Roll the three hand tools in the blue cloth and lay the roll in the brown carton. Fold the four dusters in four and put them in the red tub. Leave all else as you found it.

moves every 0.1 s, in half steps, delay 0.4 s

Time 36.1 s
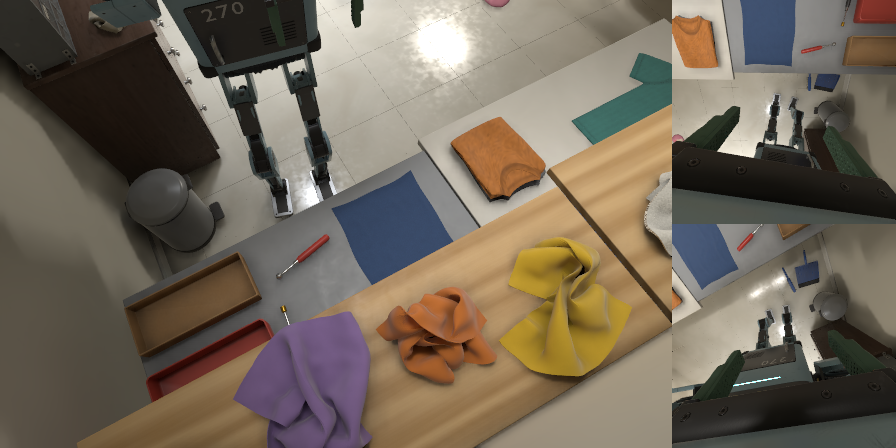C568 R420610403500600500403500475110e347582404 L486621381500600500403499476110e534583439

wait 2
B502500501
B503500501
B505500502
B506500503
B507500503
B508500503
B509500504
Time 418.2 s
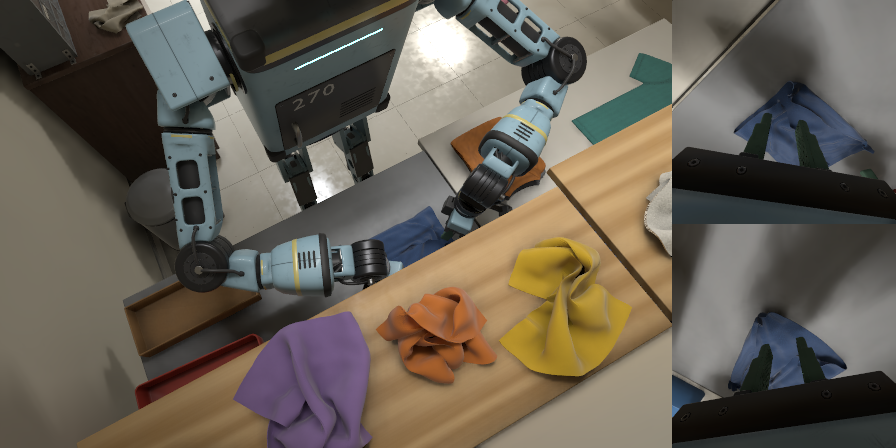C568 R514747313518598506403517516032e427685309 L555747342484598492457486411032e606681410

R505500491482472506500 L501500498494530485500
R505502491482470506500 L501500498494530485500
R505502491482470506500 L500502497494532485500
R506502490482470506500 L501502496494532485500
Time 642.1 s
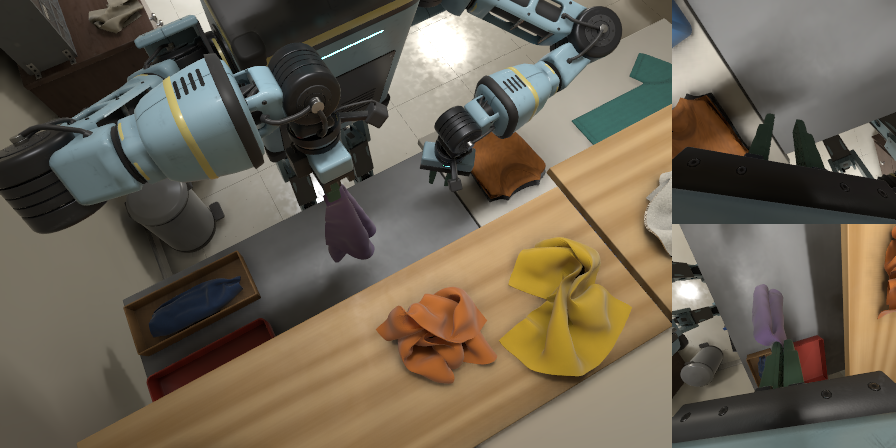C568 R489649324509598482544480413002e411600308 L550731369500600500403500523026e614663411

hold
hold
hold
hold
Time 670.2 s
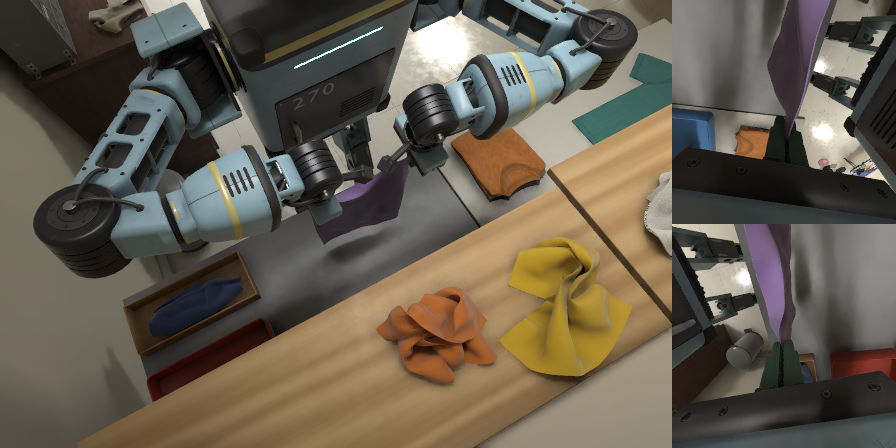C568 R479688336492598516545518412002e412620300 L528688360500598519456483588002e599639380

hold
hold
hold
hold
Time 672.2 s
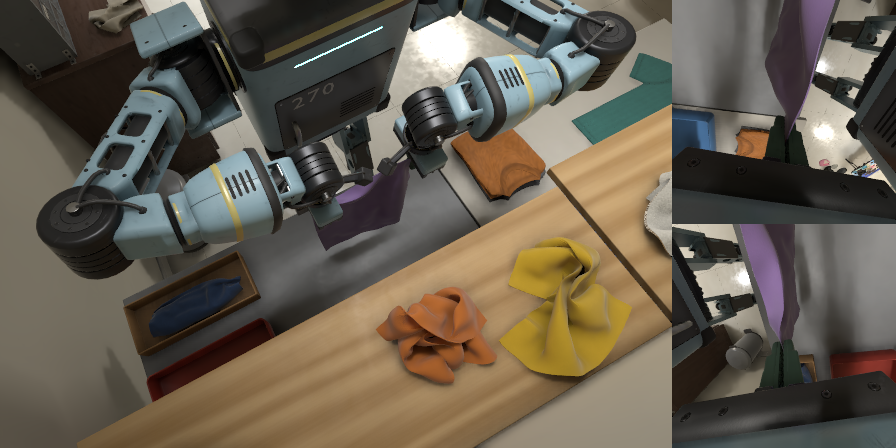C568 R479689336492598516545518412002e412622300 L528690360501598519456484588002e599640380

R507520485494500498500 L506520487494500498500
R509520484 L507520485496500499500
R509522484497500497500 L509520484496500499500
R509520484494500498500e506502500 L510520482494500498500
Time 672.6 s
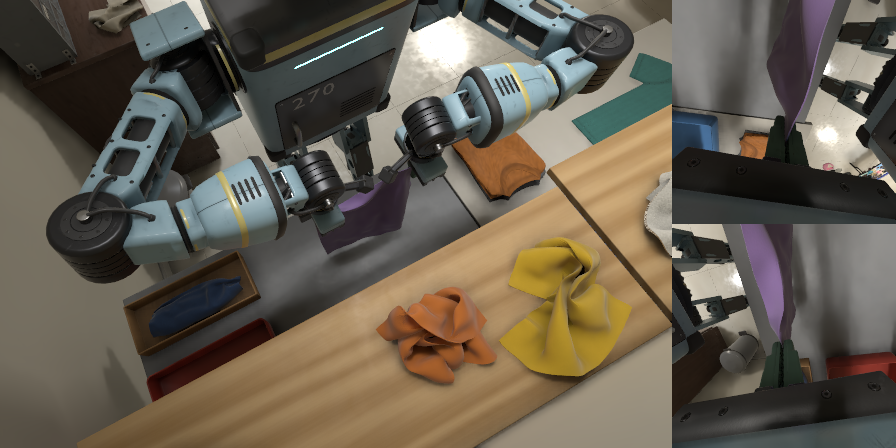C568 R480695334493599513545515412002e413624299 L529695358502599516455487589002e599642380

R509518484494500498500e506500500 L510520482494500498500
R510520482494500498500 L510520482495500496500
R509522484495500496500 L509522484495500496500
R508518481494500495500 L508518481493500496500
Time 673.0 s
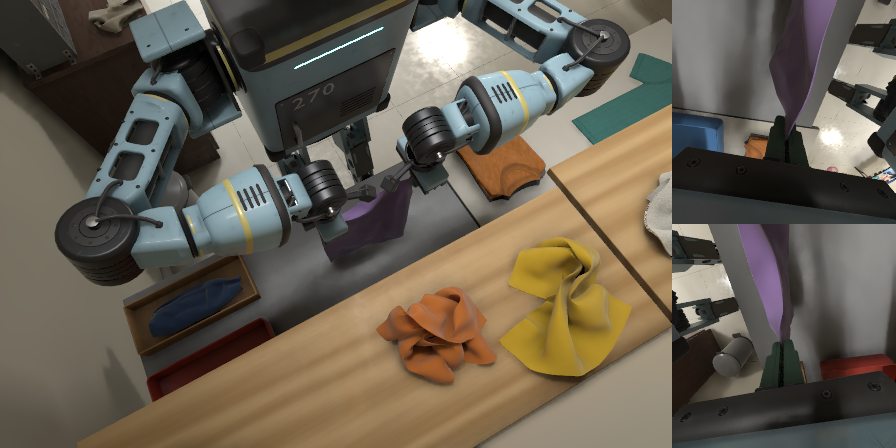C568 R482700330495599509545511411002e414627298 L531700354504599512455491589002e599644381

R508518481493500496500 L507518482493500496500
R509520484490500497500 L509518484493500496500
R509520484491500495500 L510518482490500497500
R510518482491500495500 L510518482490500497500
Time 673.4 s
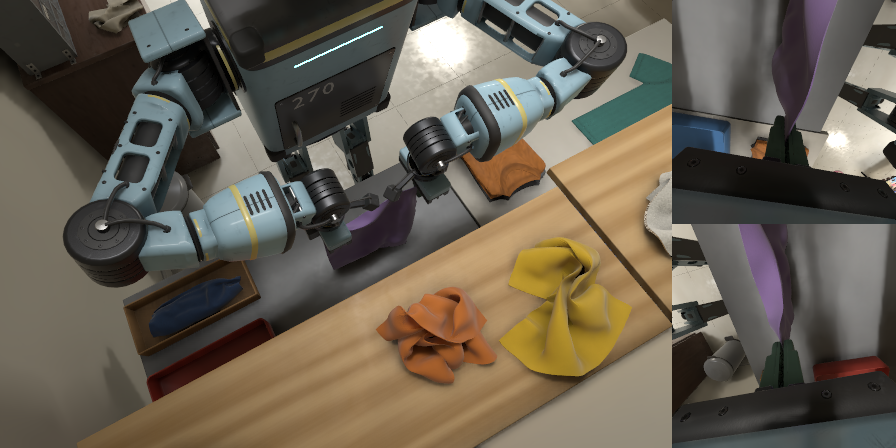C568 R484705326497600505545506411002e416628298 L533705350506599508455495589002e598645381

R508518481491500495500 L510518482493500496500
R509520484493500496500 L510520482493500496500
R509520484493500496500 L510520482491500495500
R510518482491500495500 L510518482491500495500
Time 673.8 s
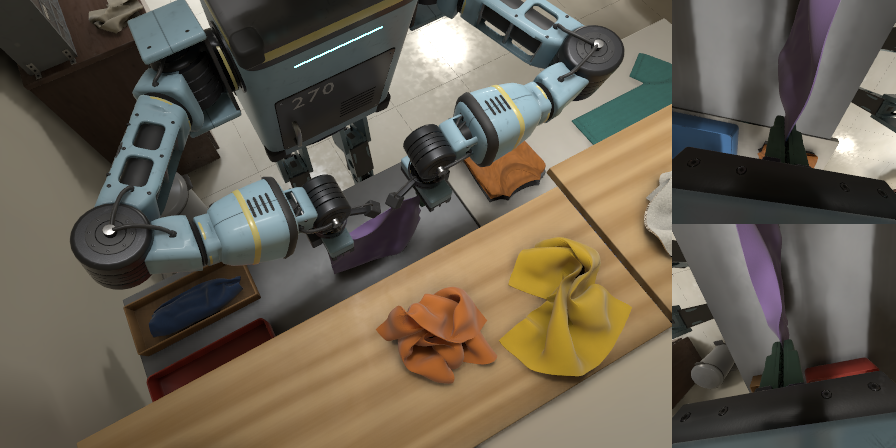C568 R486709323500600500545500411002e416630298 L535709346508600503455501589002e598647381

R510518482491500495500 L508518481491500495500
R510518482491500495500 L507518482491502495500
R508520481491500495500e508504499 L509518484491502495500
R508518481491500495500 L510518482490500497500
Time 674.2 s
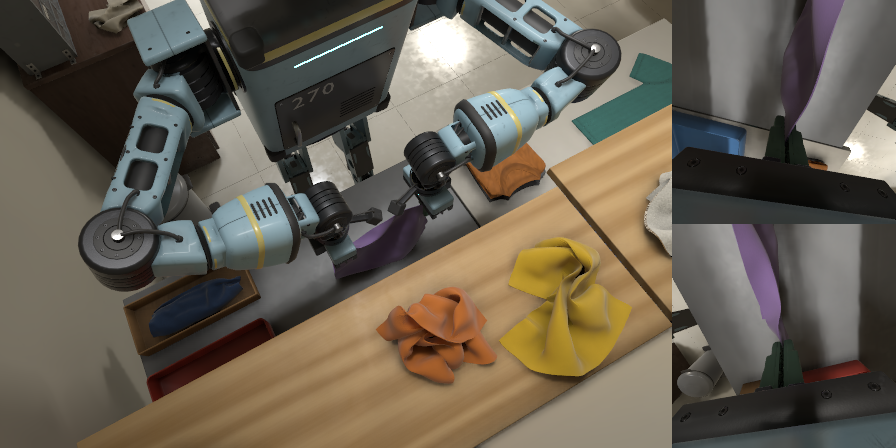C568 R488713319503600494545493411002e417632297 L537713342511599497455508589002e598649381

R510518482490500494500 L510520482488500495500
R509520484488500495500 L510520482490500494500
R508518481490500497500 L508518481491500495500
R508518481491500495500 L508518481491500495500
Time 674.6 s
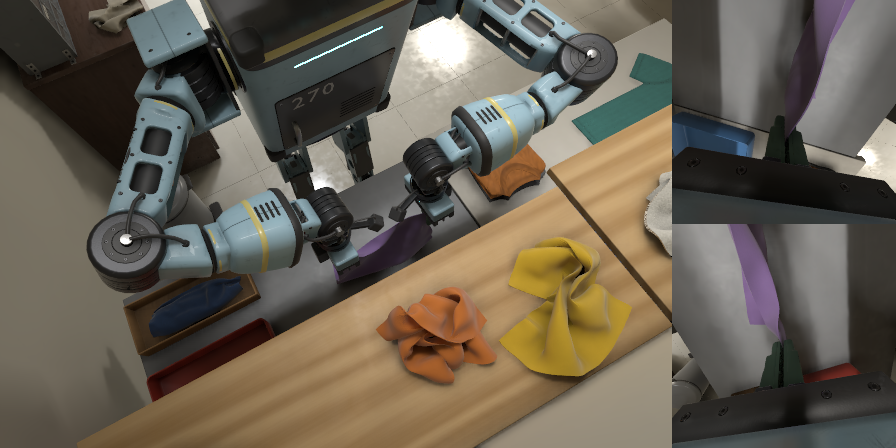C568 R490717315507599487544486412002e419634297 L539717338515598491456515588002e598650380

R509518484491498495500 L509518484491500495500
R510518482491500495500 L509518484490500497500
R510518482490500494500 L510518482488500495500
R510520482490500494500 L510518482490500494500
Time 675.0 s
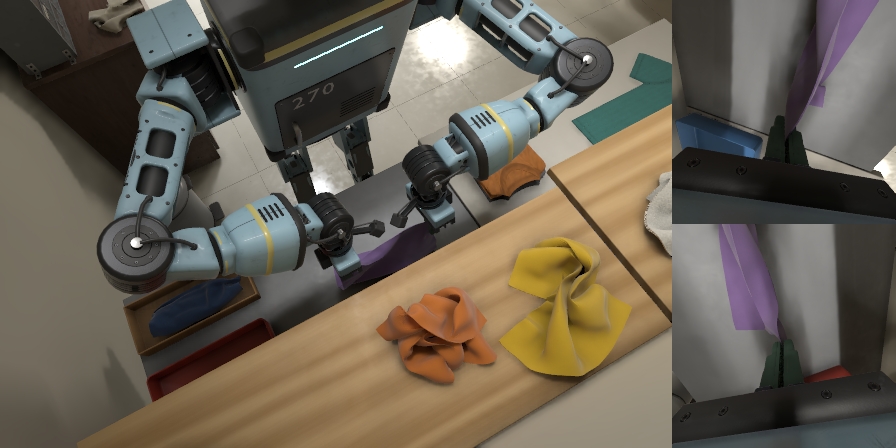C568 R492722310510597479544476413002e420637297 L541722334519597482456525587002e597653380

R510518482490500494500 L508518481491500495500e494504495
R507518482490500497500 L508518481490500497500
R507516482490500497500 L509516484490500497500
R506510490 L505510491494500498500
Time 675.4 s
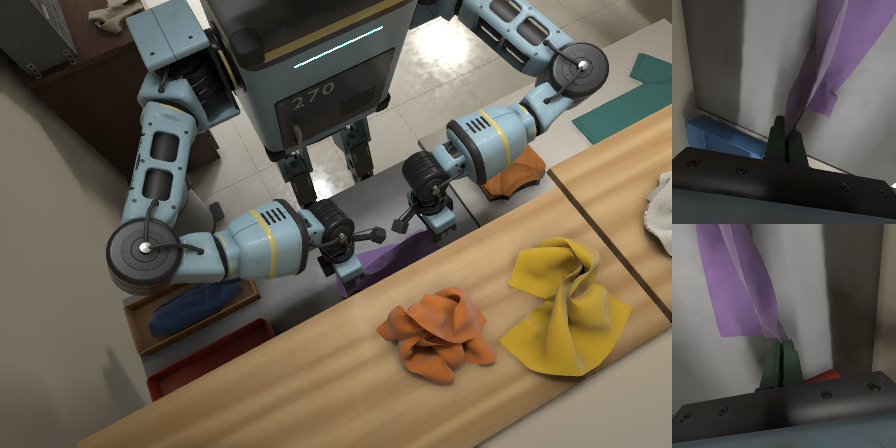C568 R494725306514595473543470415002e421640296 L543725330522595476457531585002e596655380

hold
L500500500
hold
hold
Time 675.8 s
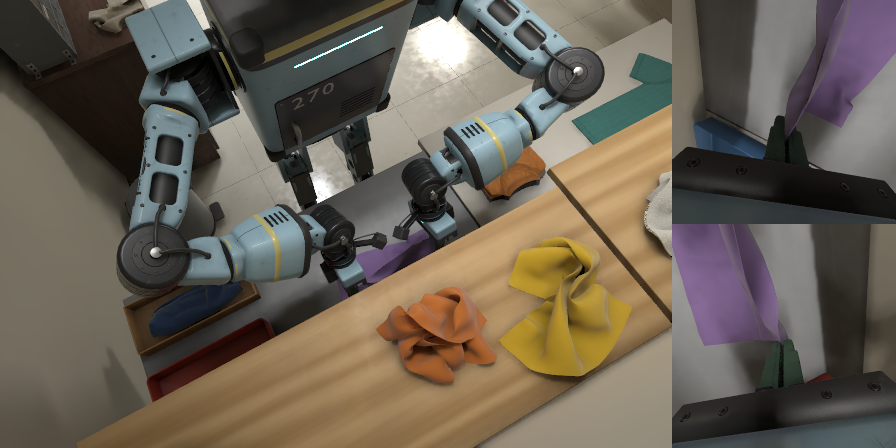C568 R496730302517592465542461418002e422643296 L545730326525591468458540582002e595656380

hold
R499510502502498501500 L500508500498500499500
R499520502503498503500 L500516500497500497500
R499524502505498504500 L501520498
R500522503506498502500 L501518498498500499500
R499522504504498501500 L500520500497500500500
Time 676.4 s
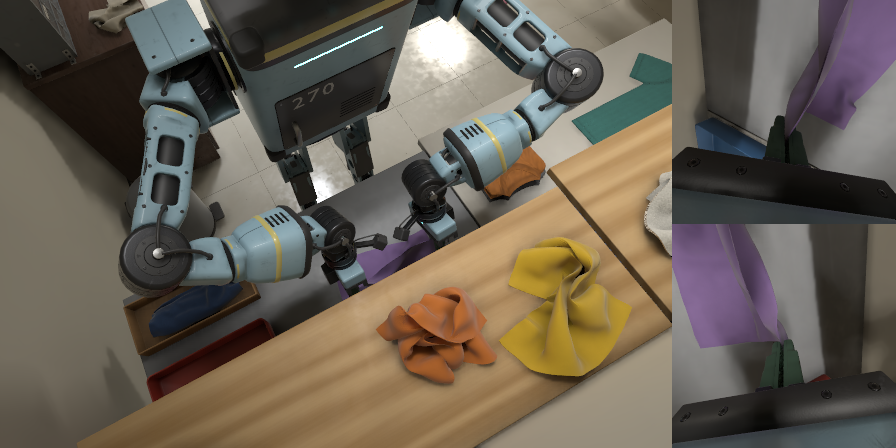C568 R496731302518592464542460418002e423644296 L546730325526591468459541581002e595657380

R496522505503498503500e508504499 L500520500496500499500
R498520506505496504500 L502518501
R498520506506496505500 L500518503497500500500
R495518509506496505500 L498518506496498502500
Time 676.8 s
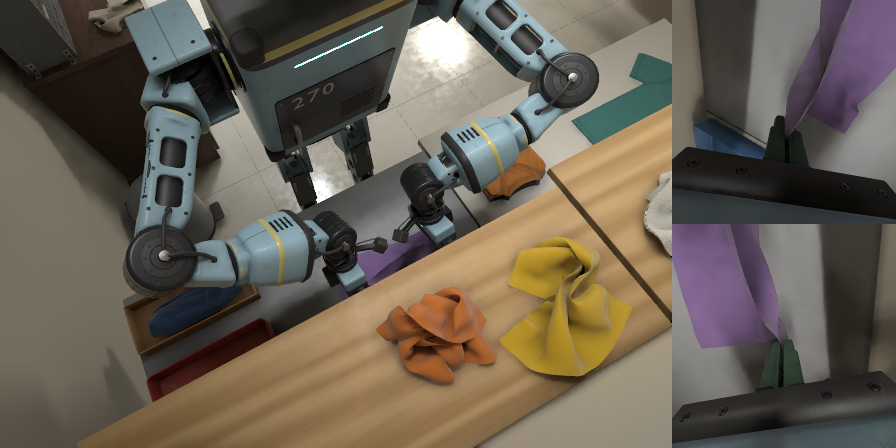C568 R496735302516593468544464418002e424646297 L546734325527590467459542581002e595659379

R495518512505496504500 L497518510496498502500
R494518513505498504500 L494516513496500502500
R493516515506498505500 L493516515496500502500
R493516515507496504500 L493516515496498502500
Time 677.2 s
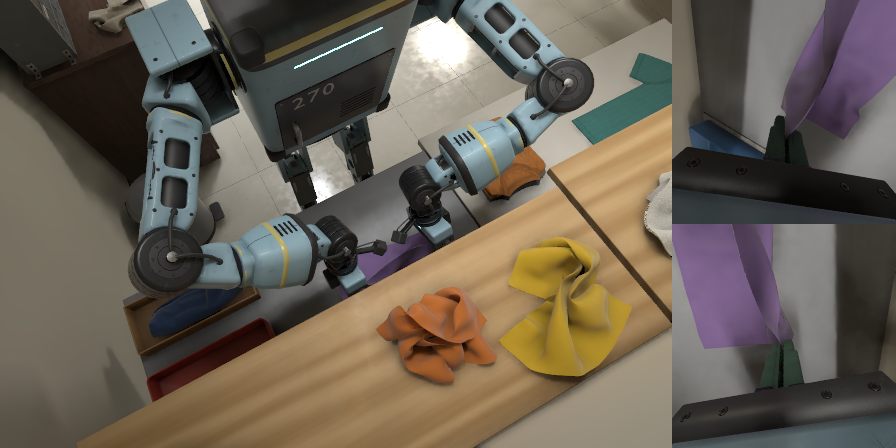C568 R496740303514595471547468418002e425647296 L546738325527589464459544580002e594662380

R491516516506496502500 L493516515496498502500e497508503
R491516516506496505500 L493516515496500502500
R493516518509496505500 L494516513496500502500
R493516518509496505500 L494516516496500502500
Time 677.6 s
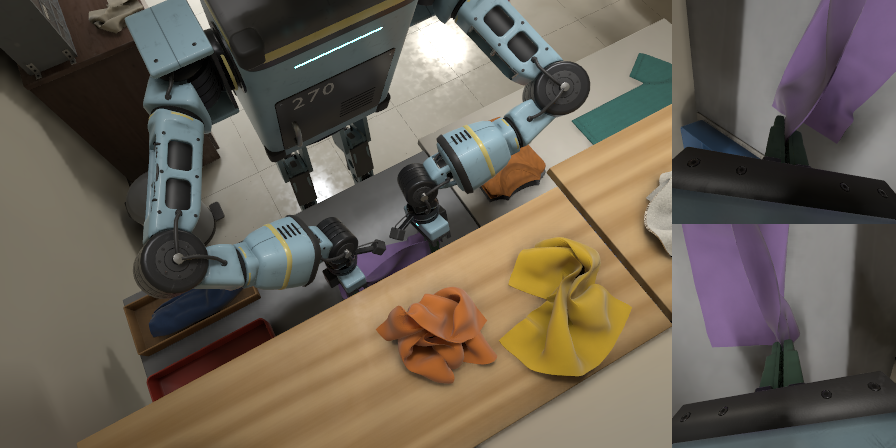C568 R494744306512596476550473417002e426649297 L545742328526589462458546578002e594665381

R491514516509496505500 L493512515495500503500
R491514516509496505500 L493514515
R494514516509496505500 L493514515497500503500
R494514516509496505500 L494514513495500503500
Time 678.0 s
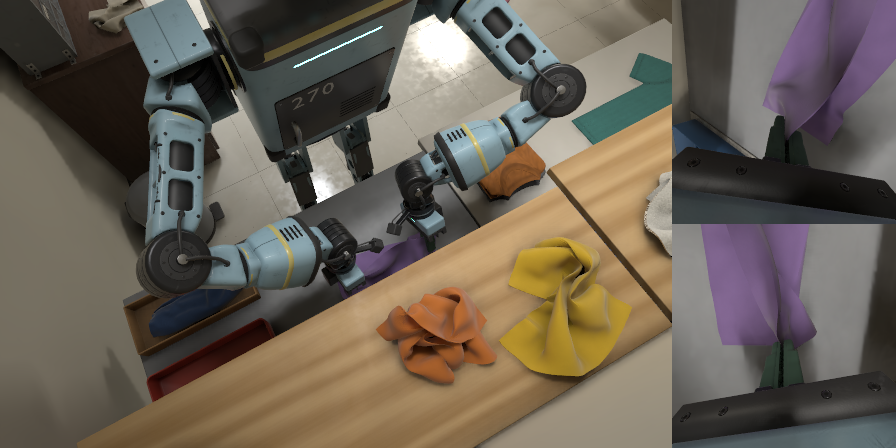C568 R493747310509598482553479418002e427651297 L543746331525588460457548576002e594668383

R493514515509496505500 L494514513495498503500
R493514515510496506500 L493514515
R493514515510496506500 L494514513499496502500
R493514512510496506500 L494516513
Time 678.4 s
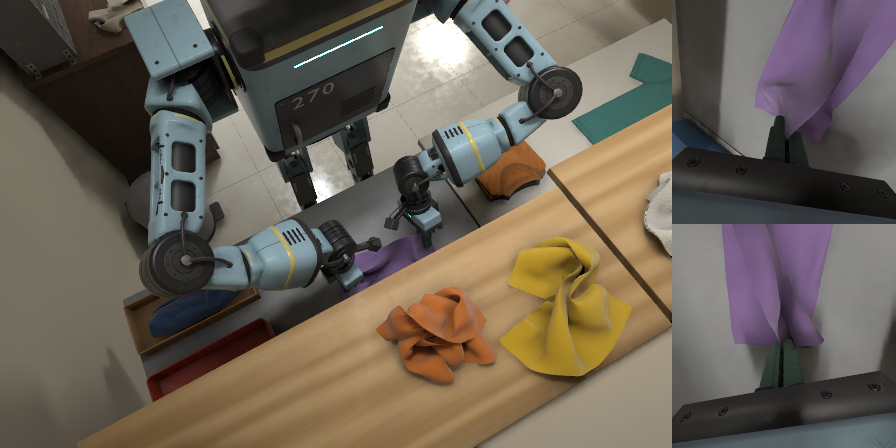C568 R491751313506599488556487418002e428652297 L542749335523587457456549575002e595671385

R494514510510498506500 L493514512499496502500
R496508507
R499502504503498500500 L499502502
hold
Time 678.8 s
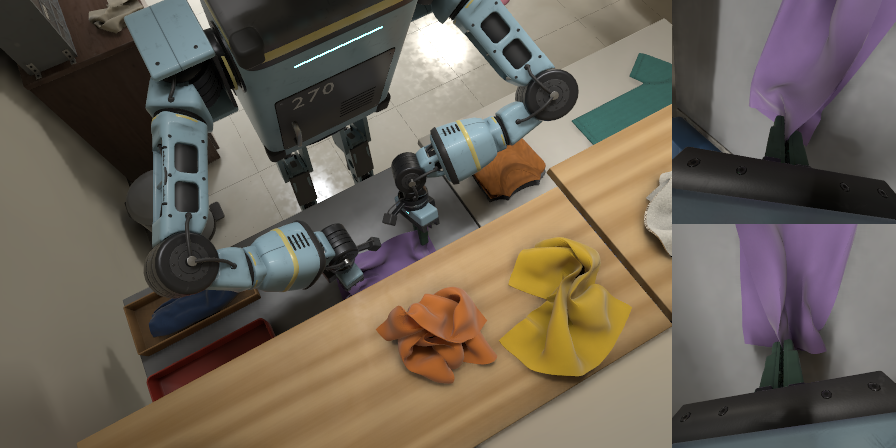C568 R489754317502600496559495419002e429654297 L540752338523587455453550573002e595674387

R500500500500500500500
hold
hold
R500486497494500498500 L503490497
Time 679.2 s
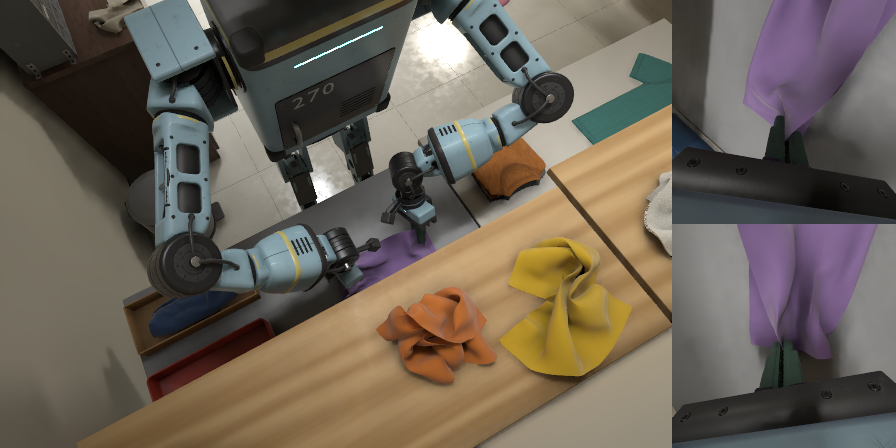C568 R489755318500600501560501420002e429655298 L539754339523586455452550572002e594676387

R501470496488500495500e494476495 L504480493
R502464491487502494500e493474496 L503476490
R502468491488502495500e490480497 L505478491
R503468490488500493500e490482497 L506476487
R502472491488500493500 L506480487
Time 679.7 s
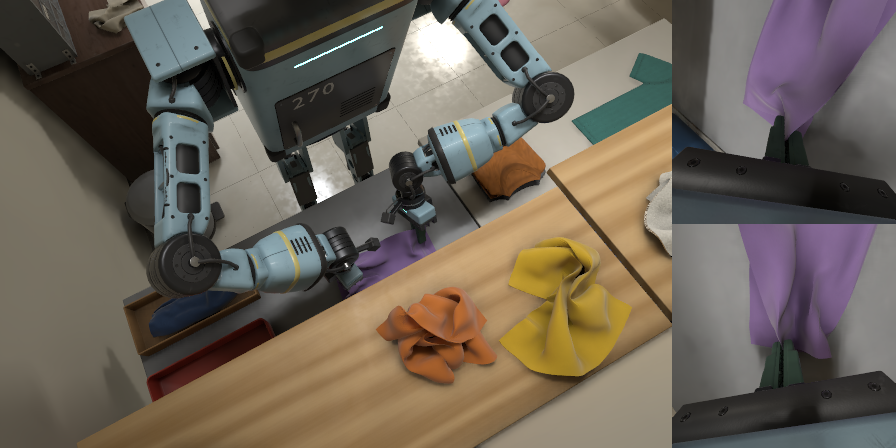C568 R488754318501600499560499420002e429654298 L540753339523586455452550572002e594676387

R502472488487502494500 L507480485e504480493
R505472488487502494500 L509480484
R505474488488500493500 L509482484
R505476488490500494500 L509482484
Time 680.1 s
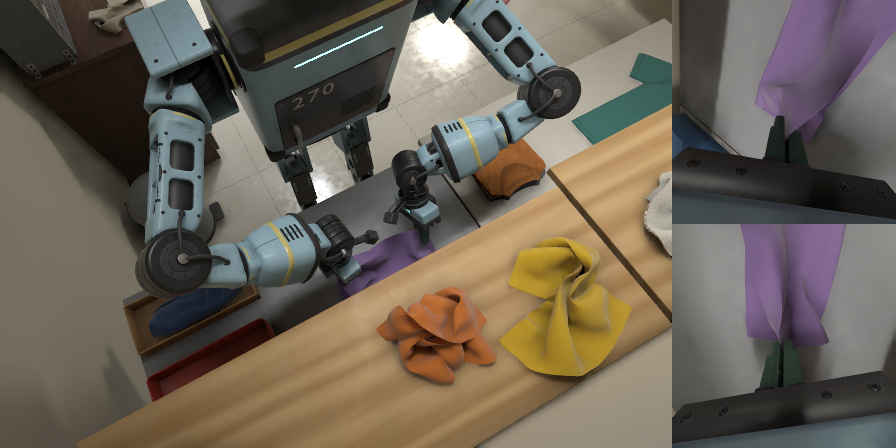C568 R489747316506599489559488420002e427649297 L541748337523587455452550572002e596673386

R504478485491500495500 L508482481500498497500
R504480485491500495500 L510484479498498496500
R507480482491502495500 L509484476498498496500
R508480481491502495500 L511484475
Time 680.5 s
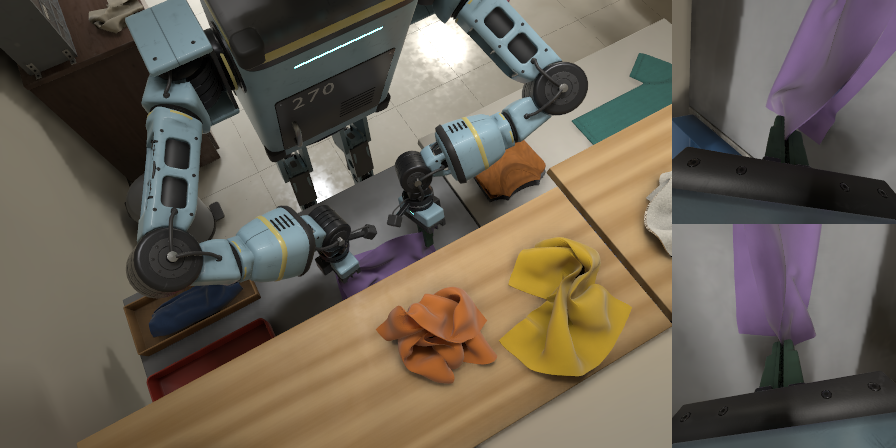C568 R490741314510597480557478421002e424647296 L542744333523587455452550572002e596669385

R508480478491500495500 L512484473500498497500
R508482478491500495500 L512486473500498497500
R508486478491502495500 L513486472498498496500
R508488478491502495500 L512488473
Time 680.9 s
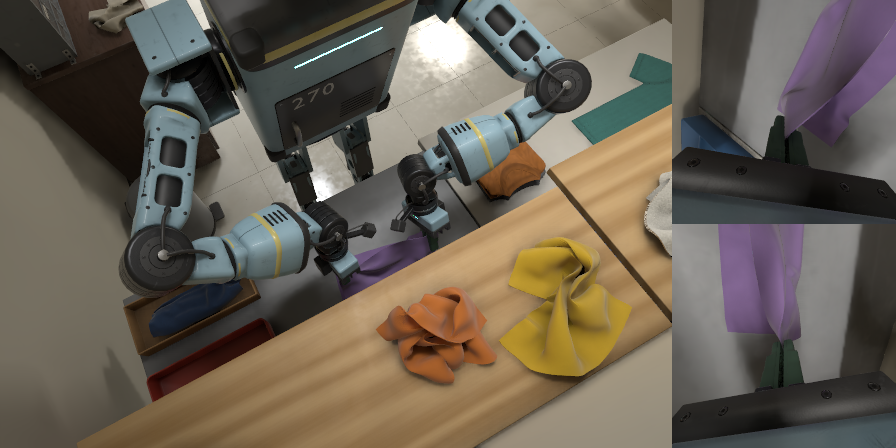C568 R491736311514595473556470423002e423645296 L544740329525586455452551571002e596666384

R506492484494500498500 L509492484500500497500
hold
hold
L500500500
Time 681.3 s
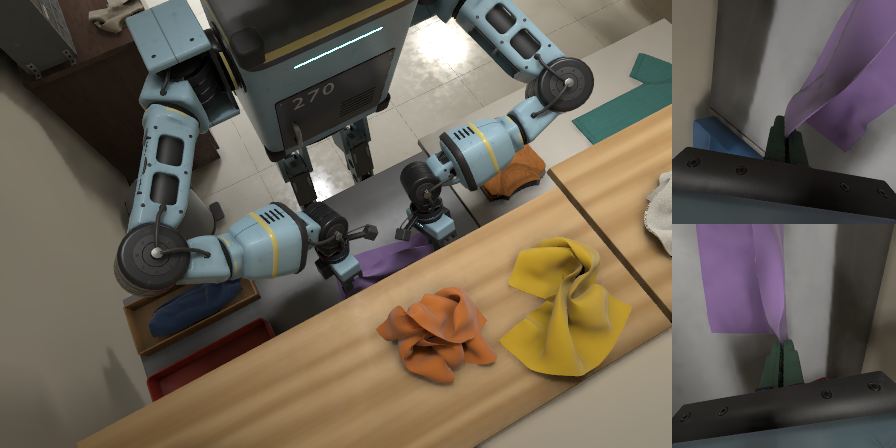C568 R493732306517593467554463424002e422643296 L547737323528585455452553570002e596664382

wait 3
R502504494498500499500 L502502494
R506510487496500499500 L506506487
R506512484494500498500e508504499 L507506482497498500500e497496495
R506512484495500496500 L506504484
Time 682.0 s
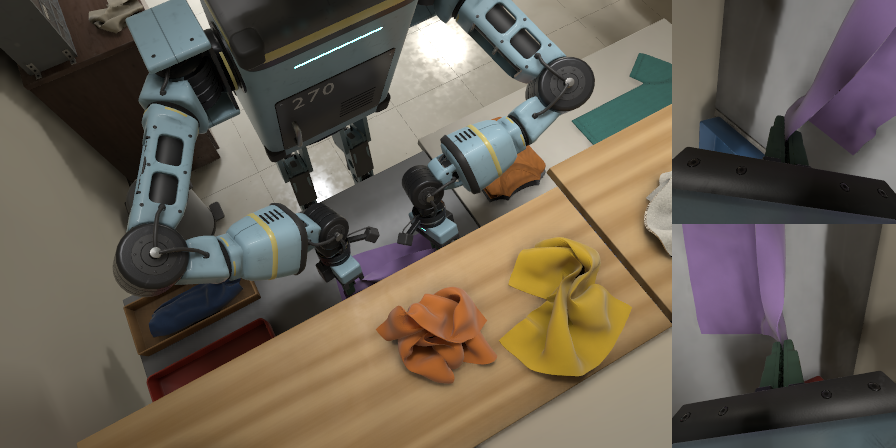C568 R493731304518592464554460425002e422643296 L548736321529585455453553570002e595663381

R506512484495500496500 L507504485
R506512484494500498500 L507506485497500500500
R506512484494500498500 L507506485
R506512484494500498500 L507504485497500497500
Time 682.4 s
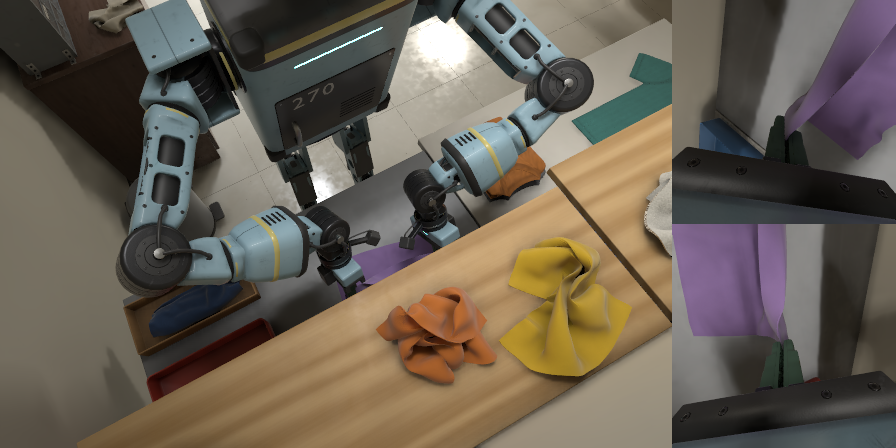C568 R494733301519591462553458426002e423643296 L549736318529584455452554570002e595663381

R506512484494500498500 L506504484
R506510484 L506506487497498500500
R502506491498500499500 L504502493
hold
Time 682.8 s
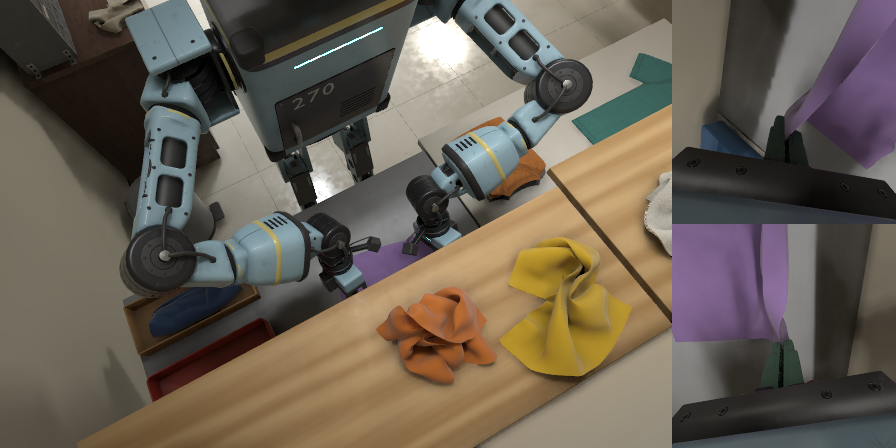C568 R495735298521589459552455428002e423646296 L550737315529584454452555569002e594663380

R500500500
hold
hold
hold
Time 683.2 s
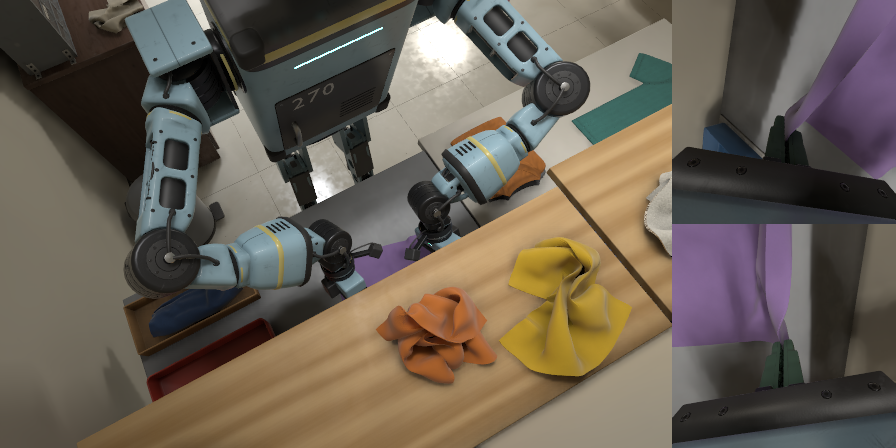C568 R497738295522587456552452429002e424647296 L552738312530583452452556567002e594664380

R498500509504500501500 L498500509
R494500516507500504500 L493500518503500500500
R493500518509500505500 L489500522
R492500519509500505500 L490500521502500501500
R492500519509500505500 L492502522
R492502519509500505500 L493502520502500501500
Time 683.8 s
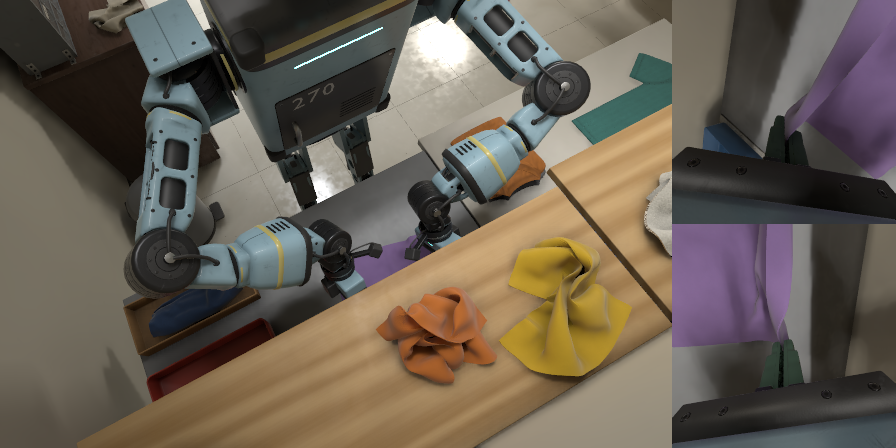C568 R497738296522588457552453429002e424647296 L552738313530583452452556567002e594664380

R492504519509500505500 L490504521
R492506519509498505500 L492504519
R492508522509498505500e506494500 L492508519500500503500
R492510522509500505500 L492510519
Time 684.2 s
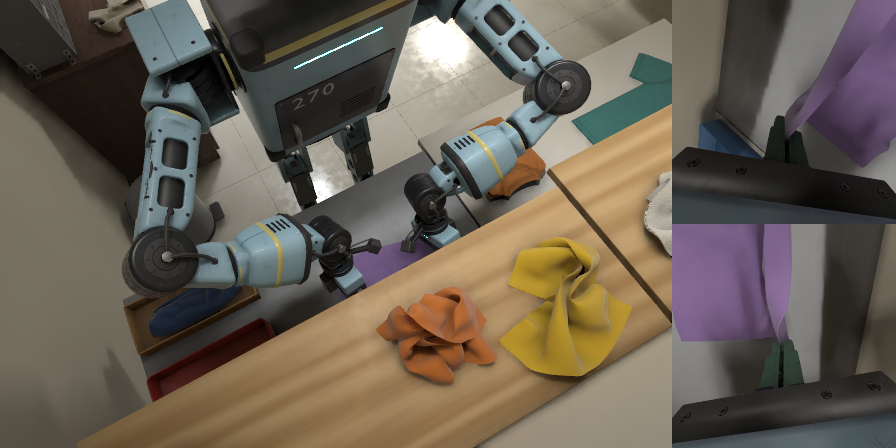C568 R495738300518591463553459426002e423646296 L550738318529583454452555568002e595665381

R493510520510500506500 L493512520
R492512519510498506500 L493512520502502501500e500502503
R493514518509498505500 L493512518
R493514518509498505500 L493512515500500503500
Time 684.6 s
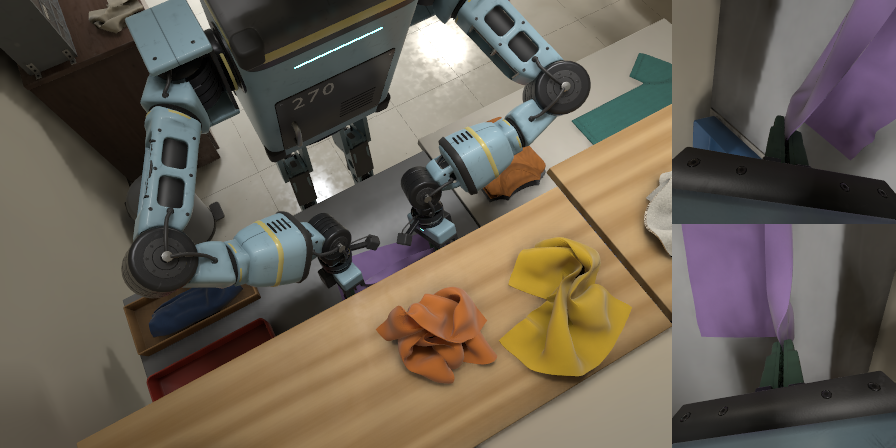C568 R493739304515594470555466424002e424646296 L548740322528584454451554569002e595666382

R492516519509500505500 L493516518500500503500
R493516518509500505500 L494514516499502502500
R493518518509498505500 L494516516500502503500
R494518516509498505500 L496518515
